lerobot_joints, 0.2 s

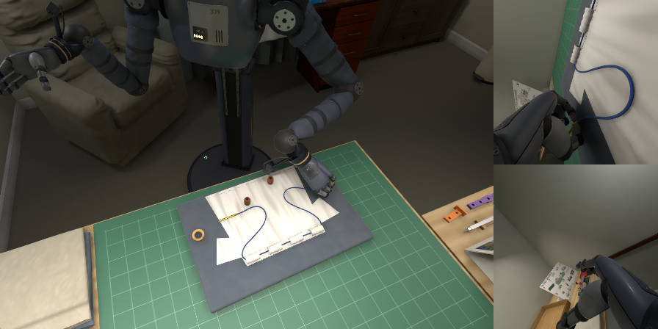R joints 8 16 20 142 11 -68 85, 510 -336 402, 89 41 -19, 43 -89 12, 96, tips 15 -12 123, 21 106 124, 4 106 125, -13 107 122, -28 104 102. L joints -6 46 -22 117 -9 -105 55, 341 439 28, -37 45 -81, -77 -63 0, 0, tips 17 -37 107, 19 -55 109, 6 -43 74, -10 -40 66, -21 -39 60. Torso joints 735. Base. Camera 906 328 817, -59 -16 -79, -26 97 0
{"right_j1.pos": 7.7, "right_j2.pos": 16.2, "right_j3.pos": 19.7, "right_j4.pos": 142.4, "right_j5.pos": 11.5, "right_j6.pos": -67.9, "right_j7.pos": 85.3, "right_grip.pos": 100, "right_thumb_x.pos": 14.9, "right_thumb_y.pos": -12.0, "right_thumb_z.pos": 123.1, "right_index_x.pos": 21.1, "right_index_y.pos": 105.6, "right_index_z.pos": 124.2, "right_middle_x.pos": 3.9, "right_middle_y.pos": 106.3, "right_middle_z.pos": 125.3, "right_ring_x.pos": -12.5, "right_ring_y.pos": 106.7, "right_ring_z.pos": 121.6, "right_little_x.pos": -28.2, "right_little_y.pos": 104.4, "right_little_z.pos": 102.2, "left_j1.pos": -6.4, "left_j2.pos": 45.9, "left_j3.pos": -22.5, "left_j4.pos": 116.7, "left_j5.pos": -9.3, "left_j6.pos": -105.1, "left_j7.pos": 55.0, "left_grip.pos": 0, "left_thumb_x.pos": 17.4, "left_thumb_y.pos": -36.8, "left_thumb_z.pos": 107.0, "left_index_x.pos": 19.0, "left_index_y.pos": -54.6, "left_index_z.pos": 108.6, "left_middle_x.pos": 6.1, "left_middle_y.pos": -43.1, "left_middle_z.pos": 73.8, "left_ring_x.pos": -9.9, "left_ring_y.pos": -40.3, "left_ring_z.pos": 66.2, "left_little_x.pos": -21.0, "left_little_y.pos": -39.2, "left_little_z.pos": 59.8, "t1.pos": 735.3, "forward.pos": 0.0, "left.pos": 0.0, "turn_left.pos": 0.0}

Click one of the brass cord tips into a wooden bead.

{"right_j1.pos": 7.7, "right_j2.pos": 16.2, "right_j3.pos": 19.7, "right_j4.pos": 142.3, "right_j5.pos": 11.5, "right_j6.pos": -67.9, "right_j7.pos": 85.3, "right_grip.pos": 100, "right_thumb_x.pos": 14.9, "right_thumb_y.pos": -12.0, "right_thumb_z.pos": 123.1, "right_index_x.pos": 21.1, "right_index_y.pos": 105.6, "right_index_z.pos": 124.2, "right_middle_x.pos": 3.9, "right_middle_y.pos": 106.3, "right_middle_z.pos": 125.3, "right_ring_x.pos": -12.6, "right_ring_y.pos": 106.7, "right_ring_z.pos": 121.6, "right_little_x.pos": -28.2, "right_little_y.pos": 104.3, "right_little_z.pos": 102.2, "left_j1.pos": -6.4, "left_j2.pos": 45.9, "left_j3.pos": -22.5, "left_j4.pos": 116.6, "left_j5.pos": -9.3, "left_j6.pos": -105.1, "left_j7.pos": 55.0, "left_grip.pos": 0, "left_thumb_x.pos": 18.4, "left_thumb_y.pos": -40.8, "left_thumb_z.pos": 103.1, "left_index_x.pos": 20.0, "left_index_y.pos": -50.6, "left_index_z.pos": 104.5, "left_middle_x.pos": 6.1, "left_middle_y.pos": -43.1, "left_middle_z.pos": 70.8, "left_ring_x.pos": -9.9, "left_ring_y.pos": -40.3, "left_ring_z.pos": 63.2, "left_little_x.pos": -21.0, "left_little_y.pos": -39.2, "left_little_z.pos": 56.8, "t1.pos": 735.3, "forward.pos": 0.0, "left.pos": 0.0, "turn_left.pos": 0.0}
